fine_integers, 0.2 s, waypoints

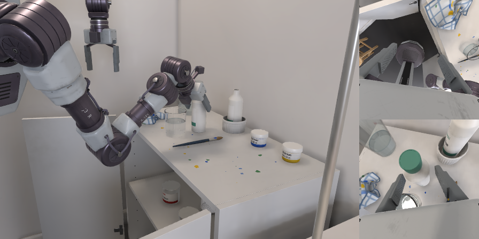R 618 -388 895, 70 -15 -70, -20 -98 1, 73. L 557 -33 1032, 0 0 -100, 0 -100 0, 104. Camera -360 -640 1176, 90 30 -31, 32 -95 0
61762,-38788,89495,28098,-2815,11757,7275,55687,-3256,103162,-31401,4,5,10400

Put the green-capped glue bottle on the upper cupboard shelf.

63425,-39097,87824,28049,-2840,11877,3723,55652,-3218,103183,-31414,0,-8,10400
